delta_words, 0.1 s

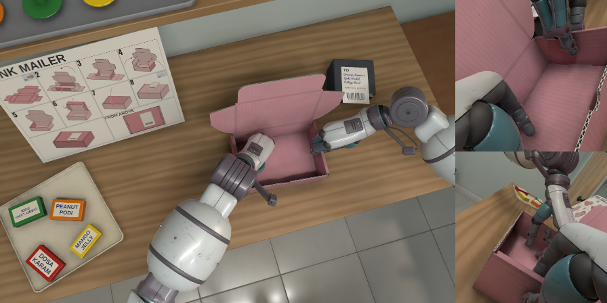R 273 956 287, -26 96 -5, -95 -26 -17, 0, tips 22 48 151, 24 73 154, 9 56 79. L 96 984 260, 0 100 1, -45 1 -89, 11, tips 21 -36 153, 23 -81 155, 9 -54 93. Camera 1007, 2 96 28, 100 -2 0

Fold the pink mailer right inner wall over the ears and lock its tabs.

R left 2 down 8 tipaway 1 tipright 6t502515495i503484494m500500501 L down 13 away 1 tipaway 0 open 1t500498500i499497501m500500500
